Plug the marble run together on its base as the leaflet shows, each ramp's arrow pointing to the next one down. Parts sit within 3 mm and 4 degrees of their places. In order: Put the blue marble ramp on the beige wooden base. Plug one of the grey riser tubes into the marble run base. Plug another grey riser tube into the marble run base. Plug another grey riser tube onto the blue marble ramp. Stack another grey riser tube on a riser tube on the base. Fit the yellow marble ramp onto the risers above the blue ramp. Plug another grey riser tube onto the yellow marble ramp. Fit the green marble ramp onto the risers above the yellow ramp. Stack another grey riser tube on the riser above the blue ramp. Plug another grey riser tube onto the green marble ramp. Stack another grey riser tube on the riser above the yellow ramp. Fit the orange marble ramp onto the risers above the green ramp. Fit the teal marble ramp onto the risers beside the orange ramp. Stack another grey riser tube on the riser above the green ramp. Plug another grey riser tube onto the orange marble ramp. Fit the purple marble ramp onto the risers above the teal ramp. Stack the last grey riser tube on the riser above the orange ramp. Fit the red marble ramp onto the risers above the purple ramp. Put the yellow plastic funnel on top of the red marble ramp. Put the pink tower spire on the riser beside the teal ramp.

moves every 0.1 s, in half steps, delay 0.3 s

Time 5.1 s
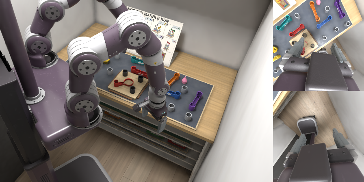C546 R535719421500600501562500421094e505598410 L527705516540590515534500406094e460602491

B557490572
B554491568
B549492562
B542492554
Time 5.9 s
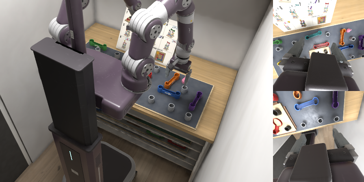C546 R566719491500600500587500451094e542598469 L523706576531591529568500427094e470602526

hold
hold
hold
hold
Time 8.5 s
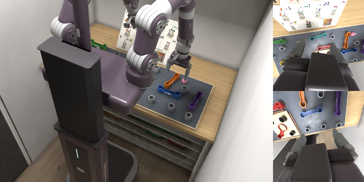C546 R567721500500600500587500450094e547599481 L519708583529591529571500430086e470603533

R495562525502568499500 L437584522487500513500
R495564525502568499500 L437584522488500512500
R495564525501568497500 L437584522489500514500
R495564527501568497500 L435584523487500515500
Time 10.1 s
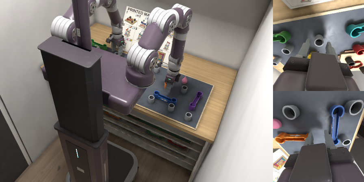C546 R565763516500600500457500410040e556637504 L482763598500600500569500428056e465648562

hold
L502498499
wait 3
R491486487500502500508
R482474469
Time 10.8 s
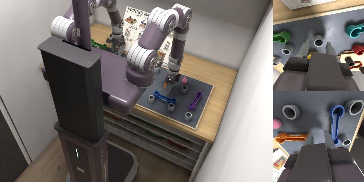C546 R565763516500600500457500410040e556637504 L482763598500600500569500428056e465648562

R470482448500504500500
R464498435500504500500
R472512449500504500500
R484520472500504500500
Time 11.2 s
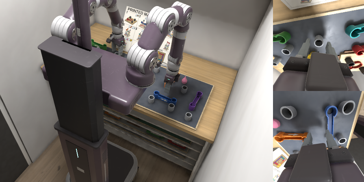C546 R563760512500600500456500410048e556634503 L482763598500600500569500428056e465648562

R492516488
hold
hold
hold
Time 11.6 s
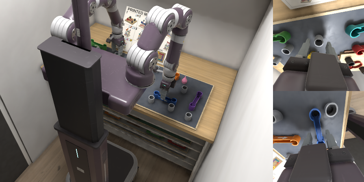C546 R558763502500600500453500412048e555635500 L482763598500600500569500428056e465648562

hold
hold
R499510498
R499522498
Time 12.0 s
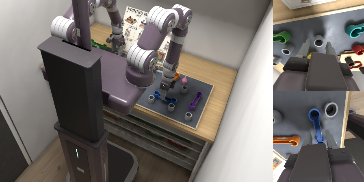C546 R558763502500600500453500412048e556636500 L482763598500600500569500428056e465648562

R499528498
R497530499
R497524499
R499516498
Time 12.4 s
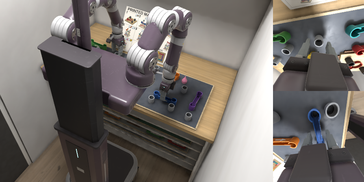C546 R558767502500600500453500412048e556639501 L482763598500600500569500428056e465648562

hold
R499500498
hold
R499498498500500500460
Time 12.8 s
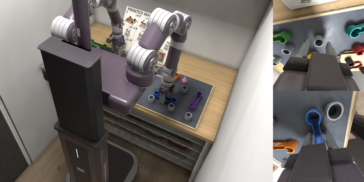C546 R557772502500600500453500412048e557644502 L482763598500600500569500428056e465648562

R500498500500500500460
R500498500500500500460
hold
hold
hold
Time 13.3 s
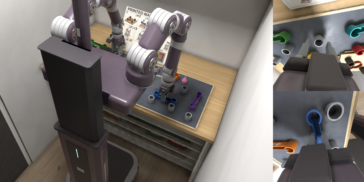C546 R558772502500600500453500412020e557645502 L482763598500600500569500428056e465648562

R499470498
R497442499
R487432502500490500500
R479436503500474500500
R471456505500456500500
R464478509498442501500
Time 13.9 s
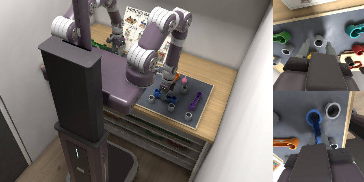C546 R558767502500600500453500412020e556638501 L482763598500600500569500428056e465648562

R460488509499436503500
R460490509501436502500
R460492509500436500500
R458492510500436500500
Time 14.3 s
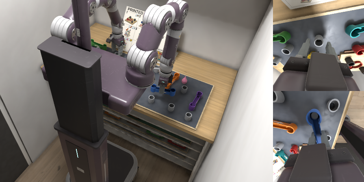C546 R552756504501600500483500401020e549629502 L482763598500600500569500428056e465648562

R460492509501436502500
R460492509501436502500
R460492509501436502500
R458492510501436502500
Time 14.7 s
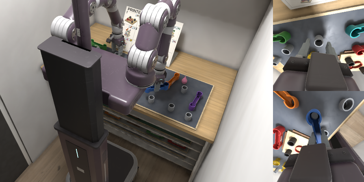C546 R542754507501600500532499405020e541627505 L482763598500600500569500428056e465648562

R460492509500436500500
R460492509500436500500
R460492509499436503500
R461492511499436503500
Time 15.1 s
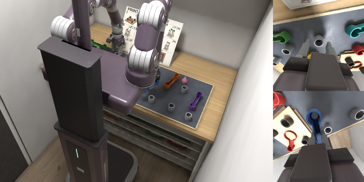C546 R533753509500600500574500432020e532626507 L482763598500600500569500428056e465648562

R461490511500436500500
R460492509500436500500
R460492509500436500500e465494511 Le499502498
R461492511501436502500
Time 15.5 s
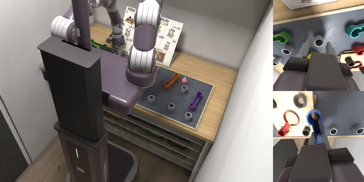C546 R524751512500600500597500476020e523624509 L482763598500600500569500428056e465648562

R461492511501436502500
R462492508500436500500
R462492508500438500500
R460492509500438500500
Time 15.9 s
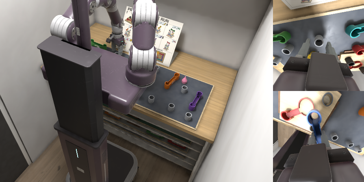C546 R515750514500600500597500526020e515623510 L482763598500600500569500428056e465649562

R462492508500438500500
R466494508501444502500
R475496503501458502500
R483498502500472500500
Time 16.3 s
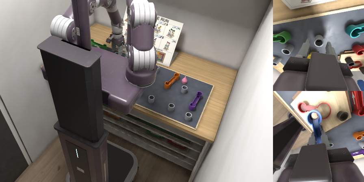C546 R506748517500600500573500568020e507622507 L482763598500600500569500428056e465649562

R493498499500486500500
R498498496e494498528
Re495498527
Re495498525
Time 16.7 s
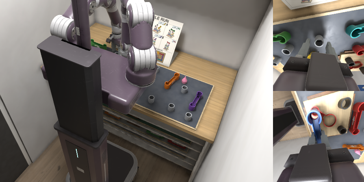C546 R500747519500600500546500589020e501621510 L482764598500600500569500428056e465649562

Re495498525
Re495498525
Re495498525
Re495498525
Re495498525
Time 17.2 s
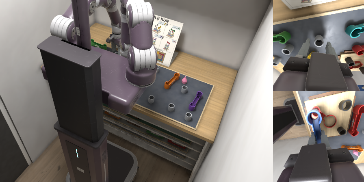C546 R500747519500600500545500590020e501621510 L482763598500600500569500428056e465649562

Re495498525
Re495498525
Re495498525
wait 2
R499520498 L500506496
R497542499 L502516495
R497548499 L503522496
R498542501 L501524497
R499530498 L499518498
R501520497 L499510498502500499460
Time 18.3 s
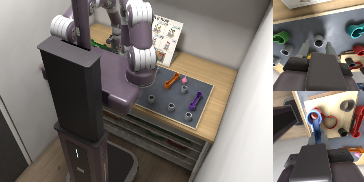C546 R499752519500600499545501589020e501626511 L482765597500600500569500428056e465650562

R501514497 L501504497502500499460
R499514498 L501502497500500500460
L499498498500500500490
R499504498 L499498498500500500490
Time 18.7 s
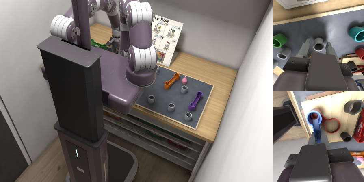C546 R499759519500600499545501589020e501633511 L482769598500600500569500428056e465654562

L499498498500500500490
hold
hold
hold
hold
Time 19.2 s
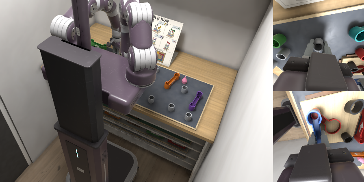C546 R499761519500600500545500589020e501634510 L482770597500600500569500428033e465655562

R499504498500500500521 L500474500
R499502498 L500450496
R499500498 L507438474
R500490496500500500515 L516440447498502501500
R500468496 L524452428498504501500
R504446496 L529466414498504501500
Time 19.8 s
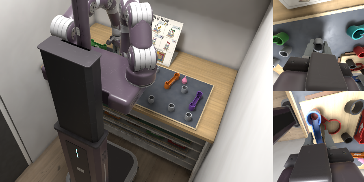C546 R499761519500600500545500589041e501635510 L482766597500600500569500428033e465649562

R524438490500506500500 L531472409500504500500
R547442483500514500500 L531474409500504500500
R571466476500520500500 L531476409498504501500
R588488470499524498500 L532474411
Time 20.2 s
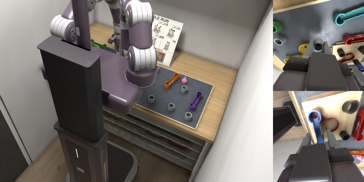C546 R499755519500600500545500589056e501628510 L487755583500600501568500427033e470635555

R590498460497526499500 L528476417497502499500
R583502450499526498500 L523478424497504499500
R574520448499528498500 L518484442
R566538449499528498500 L512490461498502501500
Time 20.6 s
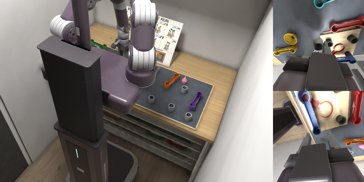C546 R511747516499600500555500583056e514621506 L493750566500600501566501425033e477627544

R561550461499526498500 L505494479
R553554472501524497500
R534546483501518497500
R516532492501512497500
